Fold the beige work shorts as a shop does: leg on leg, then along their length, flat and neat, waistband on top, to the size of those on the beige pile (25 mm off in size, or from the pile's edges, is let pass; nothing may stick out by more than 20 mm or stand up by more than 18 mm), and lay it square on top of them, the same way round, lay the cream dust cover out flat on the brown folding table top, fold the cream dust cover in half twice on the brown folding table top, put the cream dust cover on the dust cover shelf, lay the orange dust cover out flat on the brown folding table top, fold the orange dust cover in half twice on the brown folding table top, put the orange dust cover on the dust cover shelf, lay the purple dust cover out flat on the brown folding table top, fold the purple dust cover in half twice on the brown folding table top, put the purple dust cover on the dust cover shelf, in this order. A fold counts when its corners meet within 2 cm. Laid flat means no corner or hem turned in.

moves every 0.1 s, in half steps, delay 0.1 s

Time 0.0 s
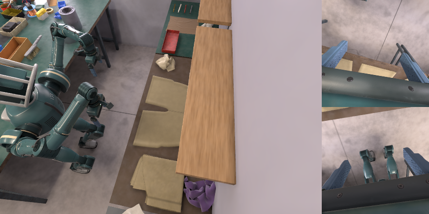C559 R425704356499600500490500401110e381683305 L401710446500600500510500600110e343671491

hold
B501501501
B505504502
B510508504
B515513506
B520517508
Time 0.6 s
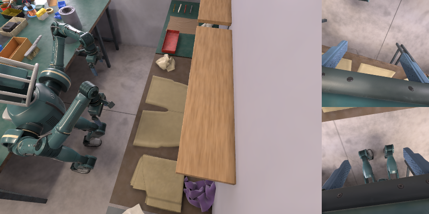C559 R428704359500600500490500400110e386683309 L403709449500600500509500600110e346671494

B525520509
B529524511
B532527513
B535530514
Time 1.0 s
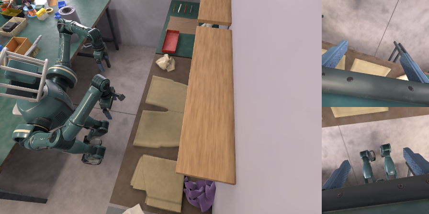C559 R441704371500600500493500400110e401683320 L413709460500600500506500600110e355671504

B538532515
B541534516
B543536517
B544538518
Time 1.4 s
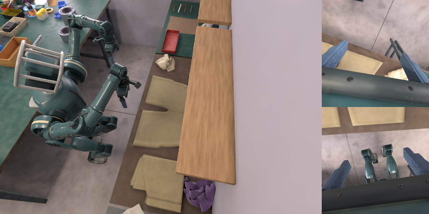C559 R459704390500600500498500400110e423683338 L428709477500600500501500600110e368671520

B545539518
B546539518
B546539518
B545538518
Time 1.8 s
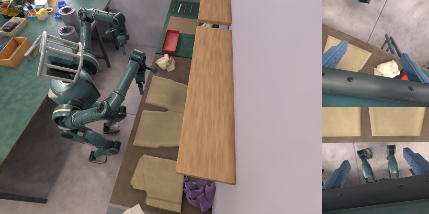C559 R483704417499600500504500400110e446683360 L446710502500600500495500600110e381671538

B544537518
B542535517
B539533516
B537531515
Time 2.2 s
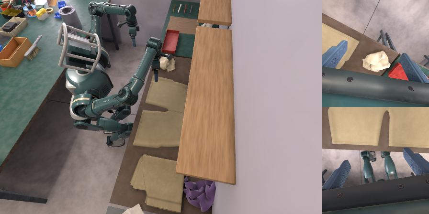C559 R498704437499600499509499400110e467683381 L458710520500600500490500600110e393671555

B534529514
B530526512
B526522510
B523518509
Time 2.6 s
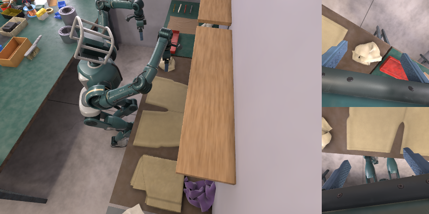C559 R511704455499600499513499401110e482683397 L467710537500600500486500599110e401671569

B518515507
B513511505
B508507503
hold
